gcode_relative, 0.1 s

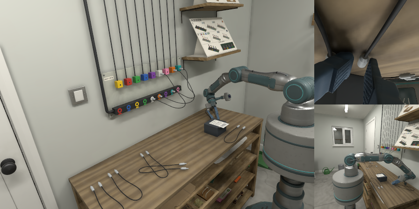R 561 -138 21, -58 49 -65, -77 -59 24, 20. Base. Camera -103 1182 716, 67 -66 -35, -72 -68 -9

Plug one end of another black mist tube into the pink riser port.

G91 G1 X0.7 Y-0.2 Z-0.5 A0.0 B0.0 C0.0 S0.0
